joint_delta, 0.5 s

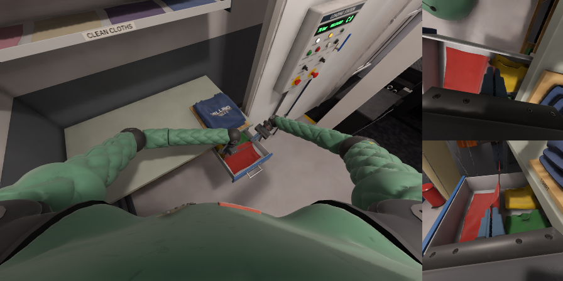R joints 45 42 -80 61 134 -88 48, 660 -299 804, -55 75 -36, 78 62 10, 2. L joints 48 17 -91 97 46 -89 26, 561 -101 814, 2 12 -99, 84 53 8, 2. Torso joints 921. Base. Head 0 58. Camera 134 -5 1665, 52 0 -85, 0 -100 0

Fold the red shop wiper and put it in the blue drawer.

R536504456545375525423501 L501478460499435481548501 B500500500 E500499
